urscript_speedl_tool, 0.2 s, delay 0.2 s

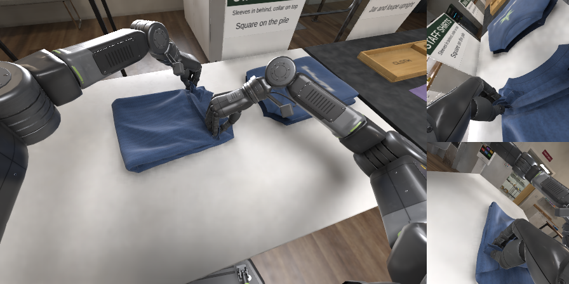R 17 411 323, -29 95 -8, -92 -30 -25, 1, tips 14 34 124, 21 50 126, 5 51 127, -13 48 122, -28 49 110. L -73 410 526, -9 99 11, -81 0 -59, 0, tips 16 -41 125, 22 -54 126, 4 -49 125, -13 -47 122, -28 -49 109. Base. Head -9 46. Camera 449, 2 82 57, 100 -2 0

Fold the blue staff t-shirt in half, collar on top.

speedl(in_tool([0.000, 0.000, 0.000, 0.00, 0.00, 0.00]), a=5) # right
rq_move(254) # right
set_thumb([0.000, 0.000, 0.000]) # right
set_index([0.000, 0.000, 0.000]) # right
set_middle([0.000, 0.000, 0.000]) # right
set_ring([0.000, 0.000, 0.000]) # right
set_little([0.000, 0.000, 0.000]) # right
speedl(in_tool([-0.001, -0.003, -0.004, 0.00, 0.00, 0.00]), a=5) # left
rq_move(255) # left
set_thumb([0.000, 0.000, 0.000]) # left
set_index([0.000, 0.000, 0.000]) # left
set_middle([0.000, 0.000, 0.000]) # left
set_ring([0.000, 0.000, 0.000]) # left
set_little([0.000, 0.000, 0.000]) # left
set_base([0.000, 0.000, 0.00])
set_head([0.00, 0.00])
